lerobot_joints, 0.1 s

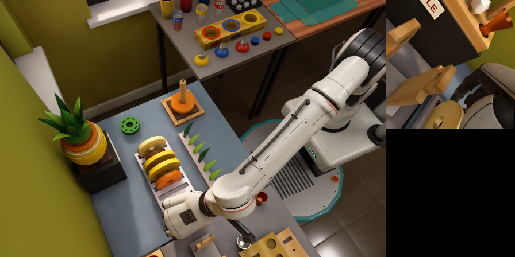R joints -19 31 88 -44 48 14, 708 149 87, -16 -32 -93, 98 9 -20, 64, tips 21 8 177, 21 124 178, 9 62 93, -14 58 82, -31 59 74. Torso joints 461. Base. Camera 793 313 982, -22 -43 -88, -92 39 4
{"j1.pos": -19.5, "j2.pos": 31.3, "j3.pos": 88.3, "j4.pos": -43.9, "j5.pos": 48.4, "j6.pos": 14.5, "grip.pos": 47, "thumb_x.pos": 21.2, "thumb_y.pos": 7.9, "thumb_z.pos": 176.7, "index_x.pos": 21.4, "index_y.pos": 123.8, "index_z.pos": 178.1, "middle_x.pos": 9.2, "middle_y.pos": 61.6, "middle_z.pos": 92.5, "ring_x.pos": -13.7, "ring_y.pos": 58.3, "ring_z.pos": 82.2, "little_x.pos": -30.6, "little_y.pos": 58.8, "little_z.pos": 74.5, "t1.pos": 461.3, "forward.pos": 0.0, "left.pos": 0.0, "turn_left.pos": 0.0}

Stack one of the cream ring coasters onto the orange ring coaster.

{"j1.pos": -19.3, "j2.pos": 28.8, "j3.pos": 88.3, "j4.pos": -42.2, "j5.pos": 50.1, "j6.pos": 11.8, "grip.pos": 36, "thumb_x.pos": 22.2, "thumb_y.pos": 34.9, "thumb_z.pos": 174.7, "index_x.pos": 23.4, "index_y.pos": 96.8, "index_z.pos": 176.1, "middle_x.pos": 9.2, "middle_y.pos": 62.6, "middle_z.pos": 89.8, "ring_x.pos": -14.7, "ring_y.pos": 60.3, "ring_z.pos": 80.2, "little_x.pos": -30.4, "little_y.pos": 59.4, "little_z.pos": 72.4, "t1.pos": 461.4, "forward.pos": 0.0, "left.pos": 0.0, "turn_left.pos": 0.0}
